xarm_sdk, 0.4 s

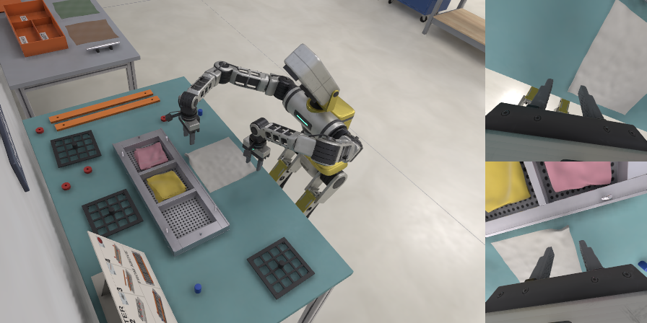R 536 -238 112, 0 0 -100, -2 -100 0, 49. L 367 26 112, 0 0 -100, 24 -97 0, 50. Base. Camera 1074 847 1267, -42 -54 -73, -84 53 9
right.set_servo_cartesian([535.8, -237.9, 112.2, 179.9, -0.1, -1.1])
right.set_gripper_position(381)
left.set_servo_cartesian([366.8, 26.0, 111.9, 179.9, -0.2, 13.6])
left.set_gripper_position(385)
base.move(0.0, 0.0, 0.0)

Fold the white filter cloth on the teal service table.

right.set_servo_cartesian([536.3, -234.2, 112.2, 179.9, -0.1, 0.4])
left.set_servo_cartesian([355.8, 24.5, 112.0, 180.1, 0.0, 10.5])
base.move(0.1, 0.0, 0.0)
